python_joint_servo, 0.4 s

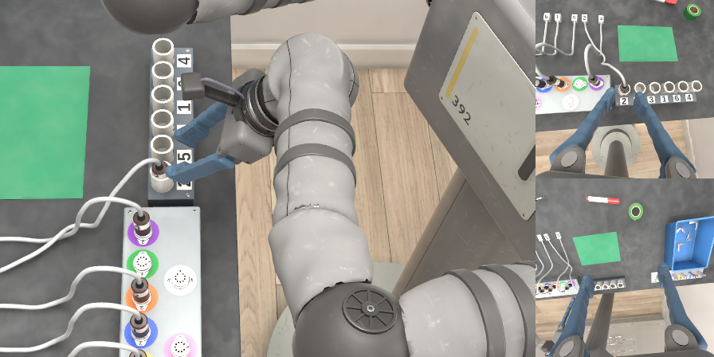R joints 101 -8 71 88 23 143 62, 461 -525 321, 0 0 -100, -38 -93 0, 124. L joints 101 -7 -103 115 -146 86 -109, 374 -208 125, 45 -33 -83, -59 -81 0, 38. Camera 591 301 1097, -27 -39 -88, -89 46 6
right.servo_j([1.770, -0.138, 1.242, 1.533, 0.393, 2.496, 1.084])
right.gripper.move(0.124)
left.servo_j([1.769, -0.127, -1.798, 2.007, -2.557, 1.497, -1.907])
left.gripper.move(0.038)

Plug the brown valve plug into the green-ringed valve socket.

left.servo_j([1.761, -0.132, -1.811, 1.998, -2.580, 1.489, -1.897])
